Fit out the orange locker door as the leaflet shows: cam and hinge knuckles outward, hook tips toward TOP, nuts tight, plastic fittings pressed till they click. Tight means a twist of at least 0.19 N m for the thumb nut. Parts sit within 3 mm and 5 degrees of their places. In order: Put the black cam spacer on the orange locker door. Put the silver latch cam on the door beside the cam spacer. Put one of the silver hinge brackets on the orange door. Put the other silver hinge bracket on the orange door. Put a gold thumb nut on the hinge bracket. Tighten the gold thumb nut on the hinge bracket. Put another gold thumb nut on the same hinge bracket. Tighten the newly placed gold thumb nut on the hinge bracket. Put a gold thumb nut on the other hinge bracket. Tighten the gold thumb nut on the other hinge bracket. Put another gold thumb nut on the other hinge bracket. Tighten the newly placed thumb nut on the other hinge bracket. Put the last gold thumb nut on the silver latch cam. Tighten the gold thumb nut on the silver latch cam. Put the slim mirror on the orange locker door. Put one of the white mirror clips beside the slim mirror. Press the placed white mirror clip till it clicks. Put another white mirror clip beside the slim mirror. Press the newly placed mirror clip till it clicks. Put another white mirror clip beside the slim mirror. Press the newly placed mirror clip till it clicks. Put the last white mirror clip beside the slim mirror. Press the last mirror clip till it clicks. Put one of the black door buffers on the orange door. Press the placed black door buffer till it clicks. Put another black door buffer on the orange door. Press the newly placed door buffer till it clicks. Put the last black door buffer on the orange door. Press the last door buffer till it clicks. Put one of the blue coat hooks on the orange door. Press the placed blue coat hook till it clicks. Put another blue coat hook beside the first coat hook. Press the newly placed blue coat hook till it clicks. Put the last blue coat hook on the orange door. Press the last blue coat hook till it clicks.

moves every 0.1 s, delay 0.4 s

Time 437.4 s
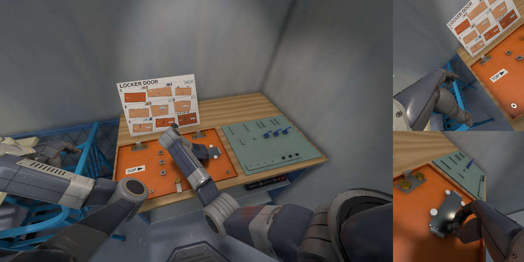C547 R505662349500600500597500525011t515534624i524559625m506559625r490543556l478542551e522627279 L396615313499600500519500402096t515512623i521394624m504394625r487393622l472396602e453615285

R501501500t500505499i499497499m500497499
Rt500499500i500499500m500499500
R501501499t500499500i500502500m500502500
R500499499t500498500i500503500m500503500
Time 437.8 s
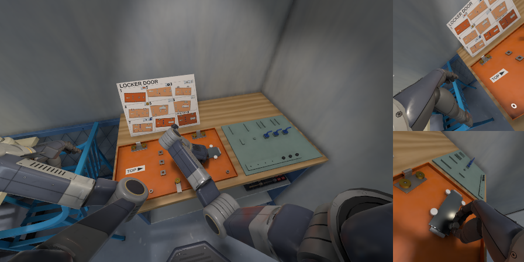C547 R505663349500600500597500525011t515534624i524559625m506559625r490543556l478542551e522627278 L396615313499600500519500402096t515512623i521394624m504394625r487393622l472396602e453615285

R500492499t500497500i500504500m500504500
R499486498t500496500i500504500m500504500
R493490492r500499502l500499502
R488497487i500502500r500497504l500499503
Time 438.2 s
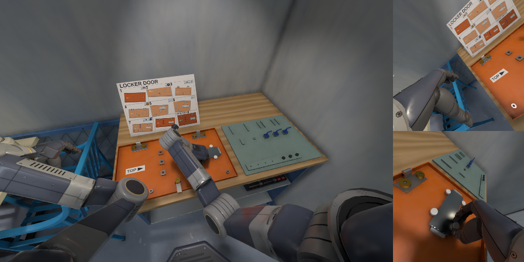C547 R505664349500600500597500525014t515532624i524560625m506561625r490543556l478542551e522627278 L396615313499600500519500402096t515512623i521394624m504394625r487393622l472396602e453615285

R491504490m500501500r500498506l501498506
R497508495i500501500r500500504l501499504
R501510498r500500503l500500503
R502510498r500500502l500500502
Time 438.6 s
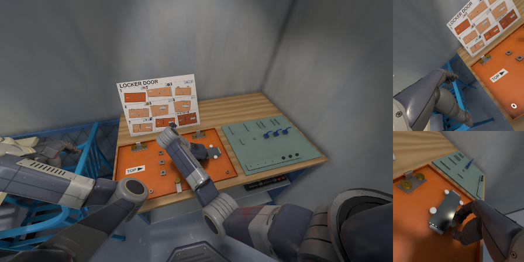C547 R502660347500600500597500526022t515528625i524565625m506565625r490542557l478541552e521627278 L396615313499600500519500402096t515512623i521394624m504394625r487393622l472396602e453615285

R502512497i500502501r500500502
R501514497r500500502
R501514497i500503502l501500501
R501514497i500504503
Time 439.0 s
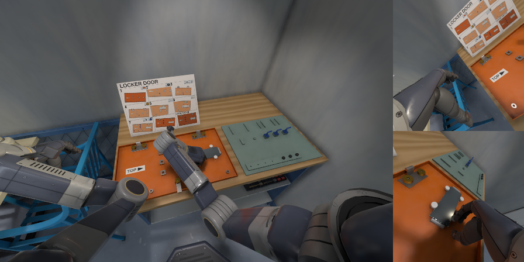C547 R501662346500600501597499525022t515528624i524564624m506566625r490541563l478540557e521627277 L396615313499600500519500402096t515512623i521394624m504394625r487393622l472396602e453615286

Rr500500501
Ri501505503l500499501
R501512497i501506502
R501501498i501507502 L499499498500499500500
R502488500 L497499493500498500500
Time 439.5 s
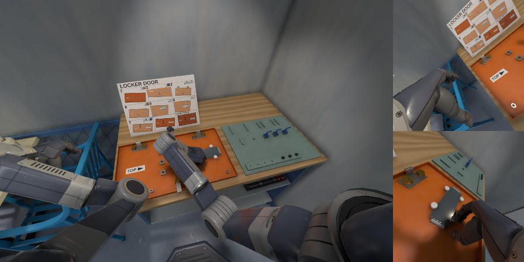C547 R501662346501600503597498525022t515528624i523564624m506566625r490541565l479540559e521627278 L396615314499600500519500402096t515512623i521394624m504394625r487393622l472396602e453615286

R513479501499499501500 L495498486500496500500
R525476501500497501500i500499500 L493498479500493500500e500496503
R540480501500494500500i500497499 L490499473500491500500e502490508
R553484503500489500500 L488499469500490501500e500488510
R562490504499481500500i500498499 L485499466500489501500e495487511
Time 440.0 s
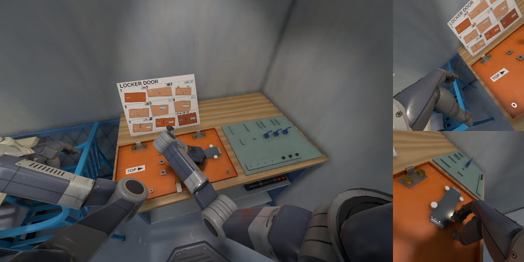C547 R501660345501600500597499526025t515528624i524569627m506566625r490541566l478539559e521627277 L395615312500600500520500402096t515512623i521394624m504394625r487393622l472396602e453615285

R567496504500475500500 L483499462500487500500e489486510
R568499504500471500500 L481499458500486500500e483486510
R567499504500468500500 L479500455499485500500e478486509
R567499504501468499500 L478500453499484500500e472486507
